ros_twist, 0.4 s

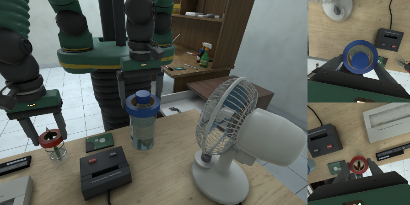R 418 -306 955, 0 0 -100, -1 -100 0, 61. L 420 -22 1029, 0 1 -100, 0 -100 -1, 108. Base. Camera 836 -155 1297, -78 33 -53, 37 93 4

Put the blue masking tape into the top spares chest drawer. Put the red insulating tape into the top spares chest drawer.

right_twist: {linear: {x: -0.001, y: 0.012, z: 0.193}, angular: {x: 0.00, y: 0.00, z: 0.00}}
right_gripper: {position: 0.051}
left_twist: {linear: {x: -0.001, y: 0.000, z: 0.147}, angular: {x: 0.00, y: 0.00, z: 0.00}}
left_gripper: {position: 0.099}
cmd_vel: {linear: {x: 0.000, y: 0.000}, angular: {z: 0.000}}
